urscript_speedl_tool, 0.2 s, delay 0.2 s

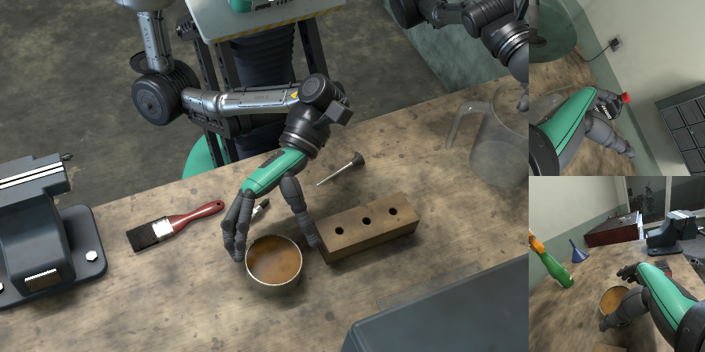R 32 765 398, 15 60 -79, -96 -10 -26, 96, tips 15 -9 124, 21 102 125, 4 102 125, -13 102 122, -27 102 104. L 406 611 507, -25 -9 -96, -95 -16 26, 96, tips 15 12 123, 21 -106 124, 4 -106 125, -13 -107 122, -28 -104 102. Camera 832, 2 83 56, 100 -2 0

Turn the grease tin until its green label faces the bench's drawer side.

speedl(in_tool([0.065, 0.010, -0.086, 0.49, 0.04, -0.37]), a=5) # right
rq_move(1) # right
set_thumb([0.000, 0.000, 0.000]) # right
set_index([0.000, 0.000, 0.000]) # right
set_middle([0.000, 0.000, 0.000]) # right
set_ring([0.000, 0.000, 0.000]) # right
set_little([0.000, 0.000, 0.000]) # right
speedl(in_tool([0.000, 0.000, 0.000, 0.00, 0.00, 0.00]), a=5) # left
rq_move(0) # left
set_thumb([0.000, 0.000, 0.000]) # left
set_index([0.000, 0.000, 0.000]) # left
set_middle([0.000, 0.000, 0.000]) # left
set_ring([0.000, 0.000, 0.000]) # left
set_little([0.000, 0.000, 0.000]) # left
